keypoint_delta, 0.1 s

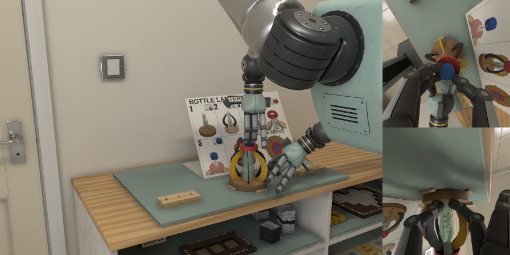R 238 409 1120, -78 63 4, -4 2 -100, 7, tips 0 -13 145, 23 101 131, 0 11 147, -23 102 130. L 193 286 1125, 0 100 0, 1 0 100, 17, tips 0 19 144, 23 -15 147, 0 -15 146, -23 -78 145. Base. Camera 458, 0 22 98, 100 1 0

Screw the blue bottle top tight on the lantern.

R497508502504503508503502485t500493503i500502498m500504501r500502498 L497499502500501485501501515t500490496i500511495m500508496r500500500 B500500500
